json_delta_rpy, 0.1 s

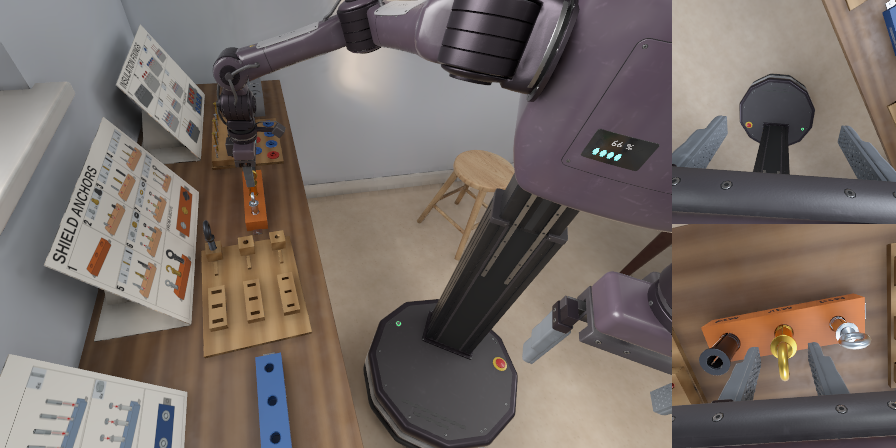R 3 -690 104, 0 0 -100, 87 49 0, 46. L 375 -20 385, 0 0 -100, 0 -100 0, 110. Base. Camera 593 -226 730, -63 -22 -75, -39 92 5

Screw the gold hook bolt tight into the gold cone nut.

{"right": {"position": {"x": 0.4, "y": -0.2, "z": 0.7}, "rotation": {"roll": -0.4, "pitch": -0.2, "yaw": 2.0}}, "left": {"position": {"x": 0.0, "y": 0.4, "z": 0.0}}}
